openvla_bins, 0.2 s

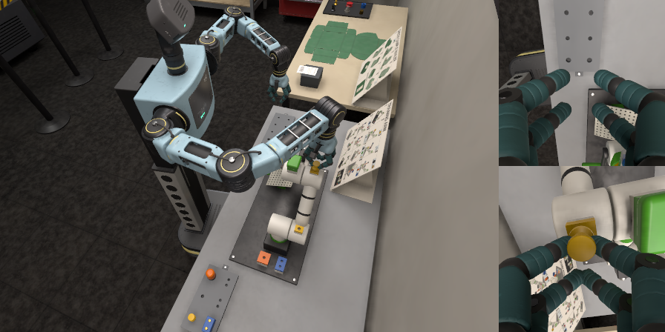R 235 -18 949, 6 60 80, -85 -39 35, 9, tips 18 -13 130, 19 12 130, -19 5 130, -19 -4 130. L 141 -329 1343, 6 60 80, 93 26 -27, 21, tips 18 19 131, 19 -18 131, -19 -18 131, -19 18 131. Base. Camera 1896, -6 -60 -80

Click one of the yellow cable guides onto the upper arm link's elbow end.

128 130 131 128 128 128 0 128 128 128 128 128 128 128 128 128 128 128 128 128 128 128 128 128 128 47 128 128 128 128 128 128 128 128 128 128 128 128 128 128 128
